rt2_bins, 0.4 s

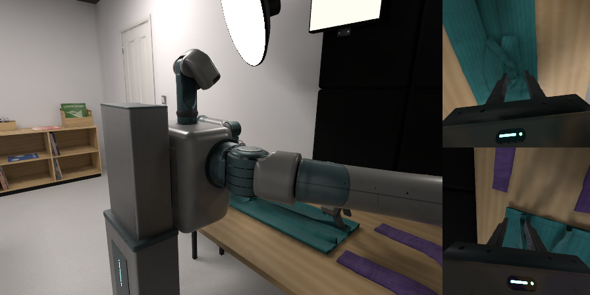R 528 -302 50, 61 0 -79, -79 -1 -61, 46. L 415 190 80, 0 0 -100, -100 -1 0, 46. Base. Camera -362 -643 512, 63 74 -22, 76 -65 0

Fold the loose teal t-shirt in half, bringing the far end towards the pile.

0 142 138 136 115 145 170 164 131 81 134 128 128 173 164 128 128 128
